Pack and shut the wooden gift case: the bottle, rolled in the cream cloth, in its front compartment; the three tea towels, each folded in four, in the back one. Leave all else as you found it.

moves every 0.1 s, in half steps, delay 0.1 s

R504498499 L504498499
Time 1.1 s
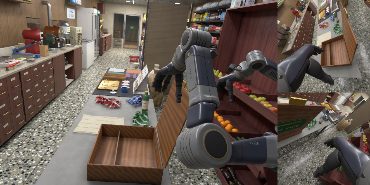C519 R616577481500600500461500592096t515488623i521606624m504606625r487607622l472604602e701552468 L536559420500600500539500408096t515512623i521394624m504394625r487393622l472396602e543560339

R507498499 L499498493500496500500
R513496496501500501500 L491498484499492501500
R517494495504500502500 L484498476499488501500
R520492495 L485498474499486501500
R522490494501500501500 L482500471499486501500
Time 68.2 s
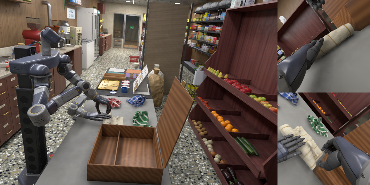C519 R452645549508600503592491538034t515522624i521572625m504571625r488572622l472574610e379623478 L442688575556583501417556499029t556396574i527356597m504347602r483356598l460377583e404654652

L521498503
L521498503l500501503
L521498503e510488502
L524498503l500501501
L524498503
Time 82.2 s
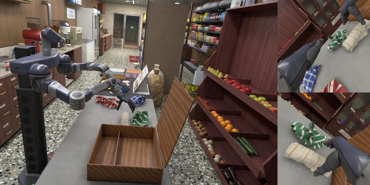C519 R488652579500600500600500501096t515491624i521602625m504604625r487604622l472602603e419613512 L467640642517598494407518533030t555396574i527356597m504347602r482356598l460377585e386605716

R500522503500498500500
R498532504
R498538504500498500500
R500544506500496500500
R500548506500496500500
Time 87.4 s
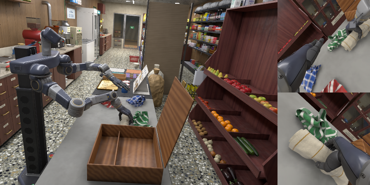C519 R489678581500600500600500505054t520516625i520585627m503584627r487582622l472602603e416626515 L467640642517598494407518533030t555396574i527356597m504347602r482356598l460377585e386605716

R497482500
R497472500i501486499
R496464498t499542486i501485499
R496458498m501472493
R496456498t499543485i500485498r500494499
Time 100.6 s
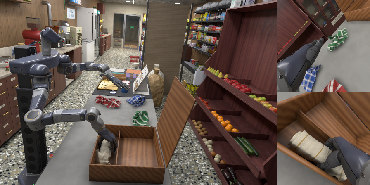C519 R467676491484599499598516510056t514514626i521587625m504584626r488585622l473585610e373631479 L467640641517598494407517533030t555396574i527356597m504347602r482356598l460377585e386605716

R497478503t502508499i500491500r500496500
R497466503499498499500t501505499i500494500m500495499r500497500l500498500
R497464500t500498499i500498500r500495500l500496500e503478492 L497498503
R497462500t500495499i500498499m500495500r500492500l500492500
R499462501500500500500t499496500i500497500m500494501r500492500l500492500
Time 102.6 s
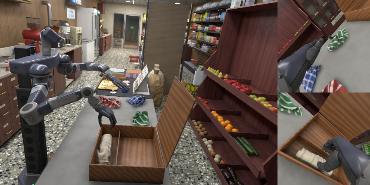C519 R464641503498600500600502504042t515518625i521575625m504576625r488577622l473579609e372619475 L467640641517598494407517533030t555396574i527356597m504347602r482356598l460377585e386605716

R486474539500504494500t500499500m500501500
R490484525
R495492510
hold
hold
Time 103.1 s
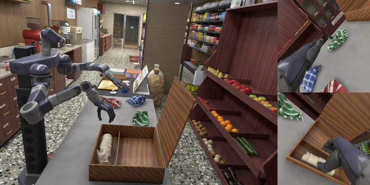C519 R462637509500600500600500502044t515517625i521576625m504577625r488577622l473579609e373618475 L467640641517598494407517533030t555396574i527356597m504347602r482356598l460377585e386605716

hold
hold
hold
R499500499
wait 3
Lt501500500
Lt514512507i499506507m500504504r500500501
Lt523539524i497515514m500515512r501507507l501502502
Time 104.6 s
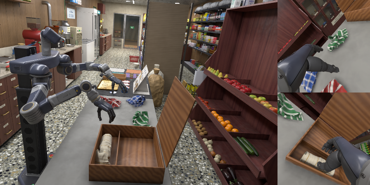C519 R463638509500600500600500502044t515517625i521576625m504577625r488577622l473579609e373618475 L467640641517598494407517533096t525505625i521393623m504391625r487386620l470392600e386605716

Lt490508498
hold
B506500500
B518500500
B531500500
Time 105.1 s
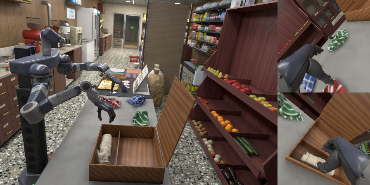C519 R463637509501600500600499502044t515517625i521576625m504577625r488577622l473579609e373618475 L468640641517598494407518533096t515512623i521394624m504393625r487393622l471395602e387605716

B537500499
B535500499
B526500500
hold
hold
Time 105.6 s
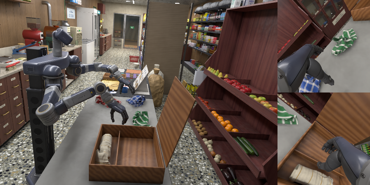C519 R482638509499600500600501502044t515517625i521576625m504577625r488577622l473579609e391618475 L487641641516599494407517533096t515512623i521394624m504393625r487393622l472395602e405605716

hold
hold
hold
hold
hold
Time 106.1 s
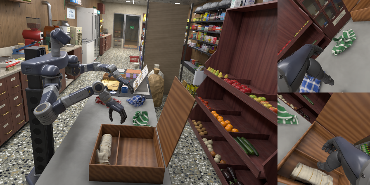C519 R481638509500600500600500502044t515517625i521576625m504577625r488577622l473579609e390618475 L485641641516598494407517533096t515512623i521394624m504393625r487393622l472395602e404605716

hold
hold
hold
hold
hold
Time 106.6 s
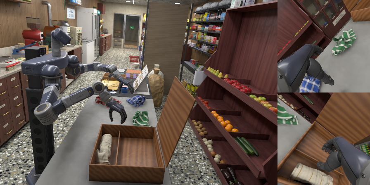C519 R480638509500600500600500502044t515517625i521576625m504577625r488577622l473579609e390618475 L485640641517598494407518533096t515512623i521394624m504393625r487393622l472395602e404605716

hold
hold
hold
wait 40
R505500512500504500500t500501500i500499500m500499500r500496500l500496500
R514502522500506500500t501511498i500495499m500497499
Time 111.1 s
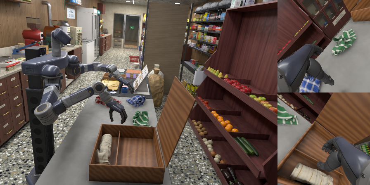C519 R480638509500600500600500501044t515517625i521576625m504577625r488577622l473579609e391618475 L485640641517598494407518533096t515512623i521394624m504393625r487393622l472395602e404605716

R521504532500508500500t500504500i500497500m500497500
R523504535500510500500t501511498i500495499m500497499
R526504541500512500500t502522494i500488498m500493499
R529506544500512500500t500503499i500499500m500499500
R533506549499514499500t499489502i500504501m500501501
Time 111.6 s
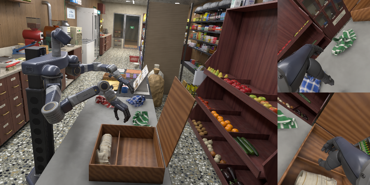C519 R486639517500600500600500493022t516532622i521568624m504571624r488573622l473575609e399617478 L485640641517598494407517533096t515512623i521394624m504393625r487393622l472395602e404605716

R535506552499516499500e557482527
R536508556500516500500
R539508556500516500500
R539508559500516500500
R540508560500516500500
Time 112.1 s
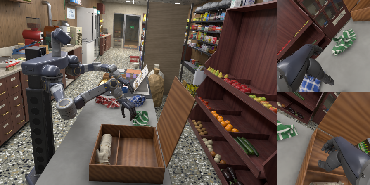C519 R498642533500600500597500477035t515522624i521572625m504572625r488573622l473575609e418613489 L485640641517598494407518533096t515512623i521394624m504393625r487393622l472395602e404605716

R542510562499518499500
R543514561500518497500e555492561
R542522556501518499500e550492562
R541530552500520500500
R540538548499520499500
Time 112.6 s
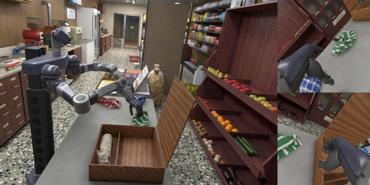C519 R510646549500600500592501461035t515522624i521572625m504572625r488573622l473575609e433612505 L485641642517598494407518533096t515512623i521394624m504393625r487393622l472395602e404605716

R540540545499520499500
R539542543500518500500
R536540540501518499500
R533540537500516497500
R529540533499514499500
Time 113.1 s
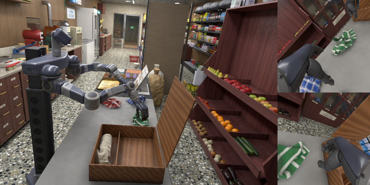C519 R521658561500600500584500445035t515522624i521572625m504572625r488573622l473575609e441614524 L485640642517598494407518533096t515512623i521394624m504393625r487393622l472395602e404605716

R521542524500510500500
R513542515501508499500
R505542506e502512523
R500542503e501508513
R500536500e499514511
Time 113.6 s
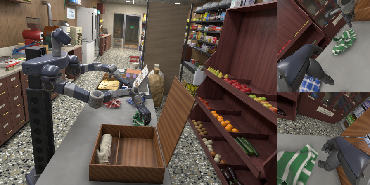C519 R526670566500600500579500439035t515522624i521572625m504572625r488573622l473575609e442617533 L485640642517598494407518533096t515512623i521394624m504393625r487393622l472395602e404605716

R499528499
R496516498
hold
hold
hold
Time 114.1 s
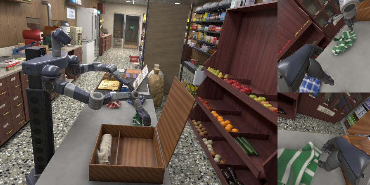C519 R526675566500600500579500439035t515522624i521572625m504572625r488573622l473575609e442620534 L485640642517598494407518533096t515512623i521394624m504393625r487393622l472395602e404605716

hold
hold
R499498499
hold
hold
R497498497
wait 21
R497504500
R497510500
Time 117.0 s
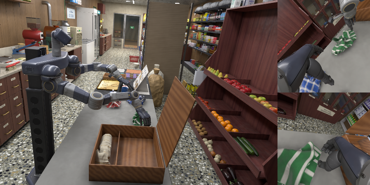C519 R526675566500600500579500439035t515522624i521572625m504572625r488573622l473575609e441620534 L485640642517598494407518533096t515512623i521394624m504393625r487393622l472395602e404605716

R497514500
R496518498
R496520498
R496520498
R496514498
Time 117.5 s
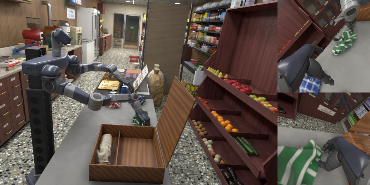C519 R526681566500600500579500439035t515522624i521572625m504572625r488573622l473575609e441622535 L485640642517598494407518533096t515512623i521394624m504393625r487393622l472395602e404605716

R497510497
R499506499
hold
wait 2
Rt500505500i500496500m500495500r500494500l500495500
hold
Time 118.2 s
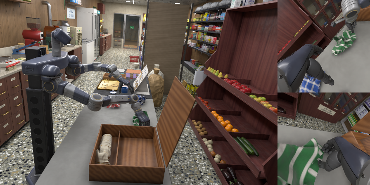C519 R526682566500600500579500439035t515522624i521572625m504572625r488573622l473575609e441623535 L485640642517598494407518533096t515512623i521394624m504393625r487393622l472395602e404605716

Rm500495500r500494500l500495500
Rt500504500i500496500m500495500r500494500l500495500
Rm500495500r499494500l500495500
Rt500504500i500496500m500495500r500494500l500495500
R497502497t500504500i500496500m500495500r500494500l500495500
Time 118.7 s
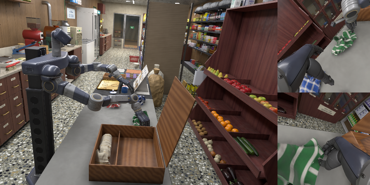C519 R526682566500600500579500439022t515527624i521566625m504563625r487562622l473566609e441623535 L485640642517598494407518533096t515512623i521394624m504393625r487393622l472395602e404605716

Rt500504500i500496500m500495500r500494500l500495500
Rt500505500i500496500m500495500r500494500l500495500
Rt500505500i500496500m500495500r500494499l500495500
Rt500506500i500496500m500495500r500494499l500495500
Rt500506500i500496500m500495500r500494500l500495500
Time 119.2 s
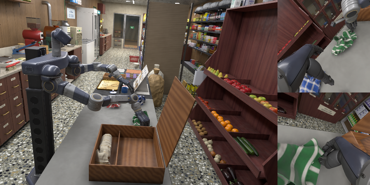C519 R526682566500600500579500439011t515532625i521559625m504556625r488553622l473558609e441623535 L485640642517598494407518533096t515512623i521394624m504393625r487393622l472395602e404605716

Rt500506500i500496500m500495500l500495500
Rt501507500i500495500m500495500r500497500l500495500
Rt501507499i500495500m500494499l500495500
Rt501503499i500494500m500495499
Ri500493499
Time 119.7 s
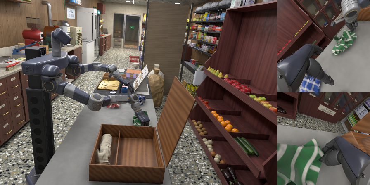C519 R526682566500600500579500439002t515536626i521555626m504550627r487547622l472550609e441623535 L485640642517598494407518533096t515512623i521394624m504393625r487393622l472395602e404605716

Ri500493498m500498499
Rt502522493i499491496m501494497
Rt504536484i498484492m501490494
Rt505543476i498479489m502488493
Rt505540477
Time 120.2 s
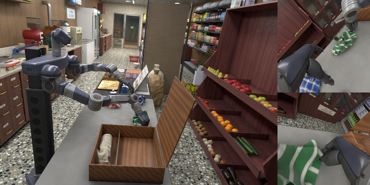C519 R526682566500600500579500439000t515543623i523552626m503544624r487547622l472549609e441623535 L485640642517598494407518533096t515512623i521394624m504393625r487393622l472395602e404605716

Rt505533480
Rm502494496
hold
Rt506532481i497476488m502493496
hold
hold
Rm502492496
Rt506532480
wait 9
Lt500497501i500501501m500501500r500501500l500501501
R496494498 L494498500t500490502i500510502m500510500r500509500l501507504
R493482498 L490498501t500491501m500512500r500512500l501509505
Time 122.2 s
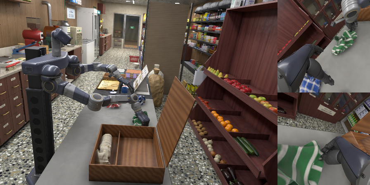C519 R526682566500600500579500439000t514548622i522553626m503543624r487547622l472549609e441623535 L485640642517598494407518533096t515512623i521394624m504393625r487393622l471395602e404605716

R494468500 L486498502t500494500m500505500r500505500l500504502
R494458500i496475488 L481498503t500498500r500504500l500503501
R491452502 L479498503t500490501i500504500m500503500r500502500
R491450502e507472496 L477500504t500498500i500501500m500503500l500499500
R490448504 L477500504t500490501i500503501l500500501
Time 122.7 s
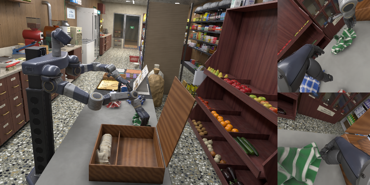C519 R525673567500600500579500439000t514549622i523553626m503543624r487547622l472549609e441620533 L481640643517598494407518533081t515500625i521405626m504403625r487405622l472404606e401606717

R487446504499500499500 L476500506t500503500i500499500
R480446505497496497500 L476498506t500504499
R473444508497494497500t506530481 L474498507i500499499
R470444508497494494500 L474498507
R470444511497494494500 L473498506t500501500e481496506
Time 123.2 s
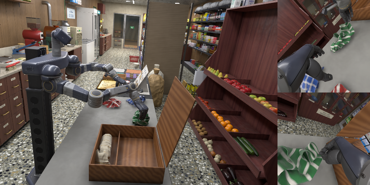C519 R520657569502600498581497442000t514551621i523554627m503544624r487547622l472549609e442613527 L474640645517598494407518533080t515500624i521406626m504405625r487405622l473406607e394607720

R468446510496494496500 L473498506e480494507
R470446511496494496500t506528482 L474500507
R468450510496494496500e499476487 L476500506
R471450510497494497500 L476498506
R473454508497494497500 L477498504
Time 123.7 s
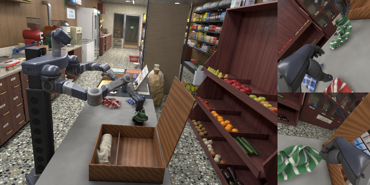C519 R512643572508600495584491447000t514553620i523554627m503544624r487547622l472549609e441607524 L468640647517598494407518533080t515501624i521406625m504405625r487405622l473406607e388607722

R474456507499494496500 L480498505
R477460507499496496500t507521486 L480498505
R478464506497496497500 L481498503
R481470506497496497500 L486498502
R486476502 L489500502
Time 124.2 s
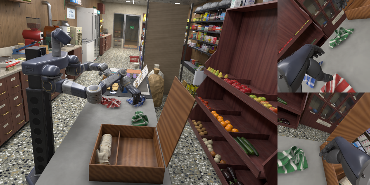C519 R507632574511599493586487451000t513558618i522548625m503544624r487547622l472549609e441603523 L463640649517598494407518533080t515501624i521406625m504405625r487405622l473406607e383607723

R492486500t503495503i499497499m501503500r500504500l500504500 L492500500
R496494498
R497500500500498500500t503495503 L499498499
Rt502497501i498493497m501501499
Rt501496501i499494498m500501500
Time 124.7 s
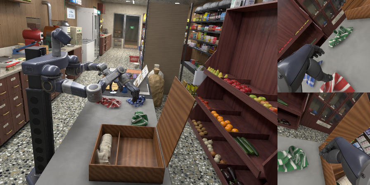C519 R505630574512599493587486452000t514557619i522551626m504547624r487551622l472553609e441603522 L462640649517598494407518533080t515501624i521406625m504405625r487405622l473406607e382607723

Rt500495501i499495498
Rt500491502i500497499m500502501
Rt499488503i500499500m500504502 L497498497
Rt499490503m500504502
Rt498491502i501500500m499504502
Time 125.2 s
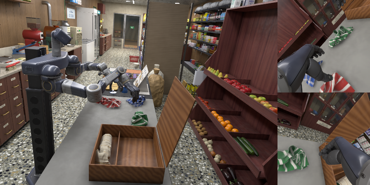C519 R505630574512599493587486452000t514554618i523550625m504546624r487551622l472553609e441603522 L462640649517598494407518533080t515501624i521406625m504405625r487405622l473406607e383607723

hold
Rt497491502i501501500
hold
R496498496t497488503i501506502m499507503r500504501l499503501e499492496 L502500493500502500500t500491500i500508500m500508500r500508500l500509502
R494496490500496500500t496475505i503518504m498521505r499514502l498516503 L507500483503506500500t500488500i500512500m500512500r500512500l500512502
R491496487500492500500t495455505i504535504m497538505r499531501l498529501 L513502475504510499500t500488500i500512500m500512500r500512500l500512501
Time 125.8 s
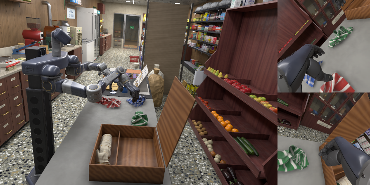C519 R505630574512599493587486452000t514553616i524548625m504546624r487552622l472554610e441602522 L462640648516598494407518533076t515499624i521408625m504407625r487407622l473409609e383607723

R490498482501490501500t498457503i501534501m499537501r500533499l500527499 L514504471504512499500t500489500i500512500m500512500r500512500l500507499
R488498481501490501500t501473500m502521498r501522498l502517498 L516504467504514499500t500490500i500512500m500512500r500512500l500508499e542490487
R486496481500488500500t502489500i497515498m502509497r501510498l502511497 L518504463506516497500t500490500i500512500m500512500r500512500l500510500
R484496479500488500500t502498500i497507498m502503498 L521506460506518497500t500490500i500505500m500511500r500507500l500505500
R484498476501486501500t502501501i497506498 L524506457507518499500t500491500i500505500m500506500r500505500l500504500
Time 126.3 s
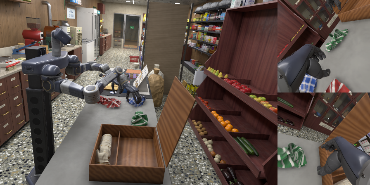C519 R502629570512599494591487461068t512503622i524585629m503588626r487589622l472589609e438603513 L467642640517598497413517547034t515479625i521430626m504430626r487429622l473429610e396605720

R484496476501484501500t501501501i499506498 L525506453507520499500t500497500i500504500m500503500r500504500l500503500
R483496475500484503500t501500501i499505497 L526508450509522498500i500501500
R482496473500484503500 L526508450507522496500t500493498i500504499m500503499e553494472
R482496471501484501500 L527506449507522496500t500498500i500501500m500501500e554490465
R480494472501482501500t501500501i500501499 L530506446509524498500t500495499i500504499m500501499e554494465
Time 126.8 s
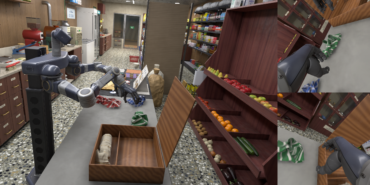C519 R498629563511599497596489475070t514504623i522589627m504590626r487590621l472591608e432605503 L475644627518598500424514564020t515471624i521435625m504436625r487434622l473432610e411604712

R480494472501482501500i499500499 L530510444509524498500t500502501i500499500m500499500e555498459
R480498472500482503500 L531510445507524499500e554498455
R482494471501482501500 L531506445509526498500
R479498470501482501500e467510463 L531510445507526496500
R479496470501480501500 L531510445506526495500
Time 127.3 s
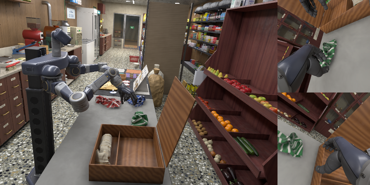C519 R494628556510600499599490490070t515504624i521589625m504590625r487590621l472591608e426608495 L483647614519598504440509579022t515472625i521435625m504435625r487434622l473432610e422603702

R479498470499480501500 L528514448507524493500
R480502472499482501500 L528518451508524491500
R479504473501482501500 L528520453508524491500
R480504475501482501500 L529518455505524490500e527512455
R480506475500482500500 L527518455505524490500e525510453
